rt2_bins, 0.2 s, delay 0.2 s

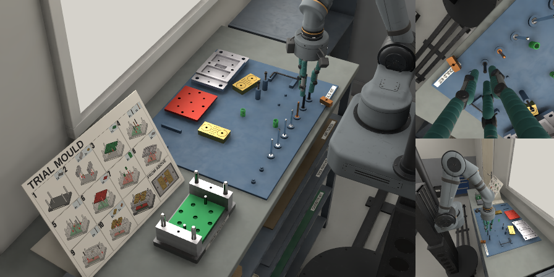R 327 -155 87, 0 0 -100, 3 100 0, 25. Base. Camera -127 1411 1331, 34 -66 -67, -89 -45 -1

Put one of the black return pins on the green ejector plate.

0 128 128 115 128 128 128 206 128 128 128
